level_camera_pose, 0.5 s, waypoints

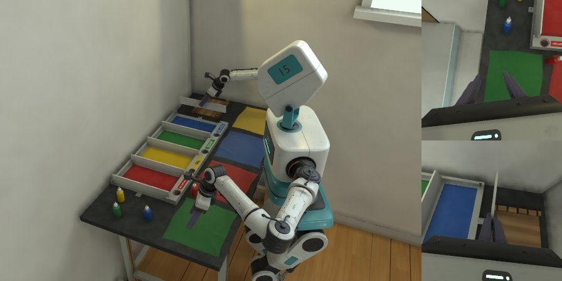R -41 1153 1910, -50 83 23, 39 -2 92, 5. L -63 1099 961, -34 94 4, 13 0 99, 64. Base. Camera 2058, 1 60 80, 100 -1 0
R490788728450583523539498592005 L484775490466594504513500599064 B500500500

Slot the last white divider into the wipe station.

R484792715450584521538500593000
